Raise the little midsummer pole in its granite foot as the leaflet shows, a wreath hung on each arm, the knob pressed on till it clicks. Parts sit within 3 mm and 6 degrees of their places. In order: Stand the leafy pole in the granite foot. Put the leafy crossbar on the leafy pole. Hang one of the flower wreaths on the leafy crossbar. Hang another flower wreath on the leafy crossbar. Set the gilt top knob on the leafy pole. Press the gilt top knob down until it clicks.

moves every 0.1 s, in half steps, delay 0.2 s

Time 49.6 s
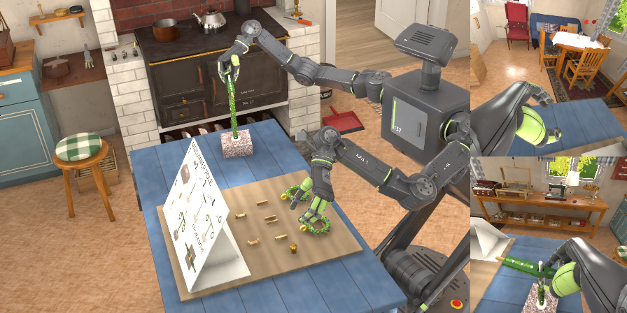C533 R475724721501583445400496491008t515531624i515563625m507545563r490543556l478542551e553736751 L523736533436573476463498593046t515484625i524422626m506422625r490460566l479461559e608741551

R504518499
R502514501
R502514499
R502512499
R504510499
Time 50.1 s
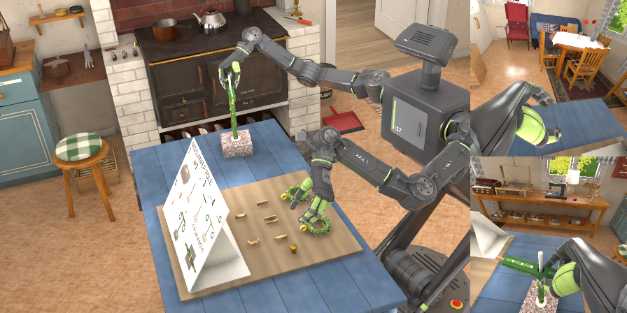C533 R475730721501583445400496491008t515531624i515563625m507545563r490543556l478542551e556739754 L523736533436573476463498593046t515484625i524422626m506422625r490460566l479461559e608741551

R504506499
hold
hold
hold
Rt501508498i501492498
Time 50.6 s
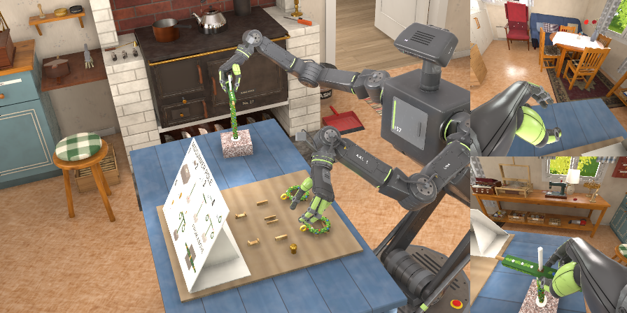C533 R475732721501583444400496491008t515531624i515563625m507545563r490543556l478542551e558741755 L523736533436573476463498593046t515484625i524422626m506422625r490460566l479461559e608741551

Rt500503499i500497499
Rt500499500i500501500
Rt500497500i500503500
Rt500495500i500505500
Rt500493500i500507500m500499505r500498504l501498503
Ri500504500m500498507l500499503
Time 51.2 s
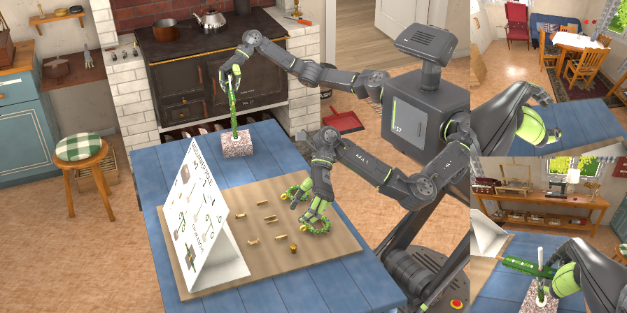C533 R475732721501583445400496491012t516528624i515565625m507545563r490543556l478542551e558741755 L523736533436573476463498593046t515484625i524422626m506422625r490460566l479461559e608741551

Rt500497500i500502500m499498507r500498507l500498505
R504494501t500495500i500505500m499500506r500500504l500499503
R503486513t500493500i500507500m500501504r500500502
R502476525m500500502r500500502l501500502
R502466538m500501502
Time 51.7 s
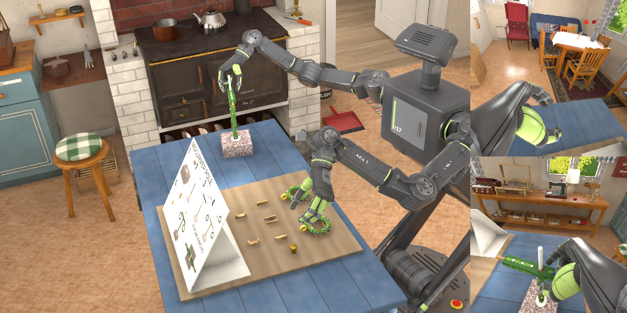C533 R475732722501583445400496491022t515521624i515573625m506543572r490541562l478540556e558741755 L523736533436573476463498593046t515484625i524422626m506422625r490460566l479461559e608741551

R502458546r500500502
R503462542r500500502l500500502
R504470530
R504482516500500500500
hold
